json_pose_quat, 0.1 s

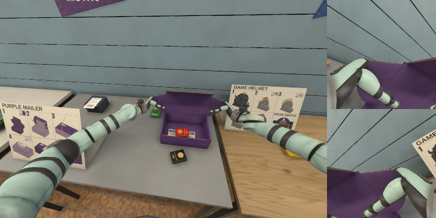R 670 -158 176, 16 97 -18, 99 -16 0, 81, tips 13 -11 103, 18 90 104, 3 89 105. L 666 101 176, 19 -97 -17, -98 -19 0, 81, tips 13 10 103, 18 -89 104, 3 -90 105. Base. Head 9 35. Camera 147 14 598, 73 13 -67, 16 -99 -2
{"right": {"position": [0.670, -0.158, 0.176], "rotation": [0.416, -0.584, -0.497, -0.489], "gripper": 0.081, "thumb": [0.013, -0.011, 0.103], "index": [0.018, 0.090, 0.104], "middle": [0.003, 0.089, 0.105]}, "left": {"position": [0.666, 0.101, 0.176], "rotation": [0.408, 0.591, -0.487, 0.497], "gripper": 0.081, "thumb": [0.013, 0.010, 0.103], "index": [0.018, -0.089, 0.104], "middle": [0.003, -0.090, 0.105]}, "base": [0.000, 0.000, 0.000], "head": [0.158, 0.611]}

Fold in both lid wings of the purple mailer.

{"right": {"position": [0.655, -0.155, 0.177], "rotation": [0.412, -0.589, -0.491, -0.492], "index": [0.018, 0.089, 0.104]}, "left": {"position": [0.652, 0.097, 0.178], "rotation": [0.405, 0.595, -0.483, 0.499], "thumb": [0.012, 0.011, 0.103], "middle": [0.003, -0.089, 0.105]}}
